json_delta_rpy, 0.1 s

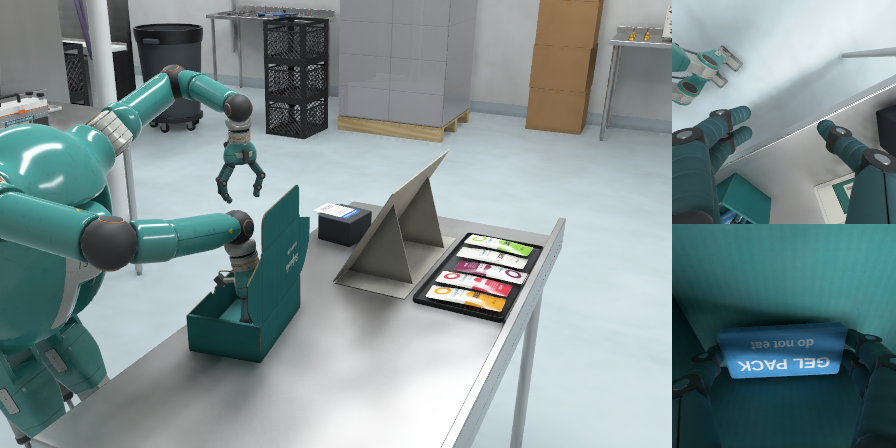R 558 -48 21, 21 -1 -98, 5 100 0, 117, tips 0 -69 146, 12 65 146, -12 65 147. L 359 379 164, 0 -1 -100, 71 70 0, 67, tips 0 43 146, 12 -41 147, -12 -41 147. Base. Camera 1009 -1302 797, -21 90 -37, 97 23 1

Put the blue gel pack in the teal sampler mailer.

{"right": {"grip": 0.95, "thumb": {"thumb_x": 0.0, "thumb_y": -1.3, "thumb_z": -0.1}, "index": {"index_x": 0.0, "index_y": 1.4, "index_z": 0.0}, "middle": {"middle_x": 0.0, "middle_y": 1.4, "middle_z": 0.0}}}
